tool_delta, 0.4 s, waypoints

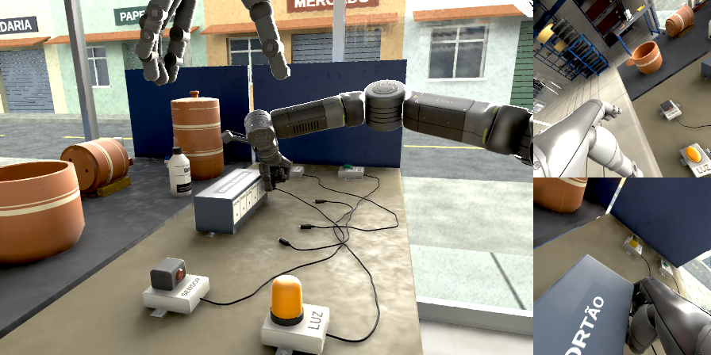R 2 324 1029, -1 100 0, 37 0 93, 0, tips 12 37 105, 19 56 108, 6 45 62, -10 43 56, -22 42 51. L -45 -6 389, 0 100 0, 98 0 -22, 96, tips 15 12 123, 21 -106 124, 4 -106 125, -13 -107 122, -28 -104 102. Base. Camera 351, -1 26 96, 100 3 0

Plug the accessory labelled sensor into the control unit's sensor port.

R505492500500500504501t508518488i504479484m500499501r500500500l500500500 L500499500500500500500 B500500500
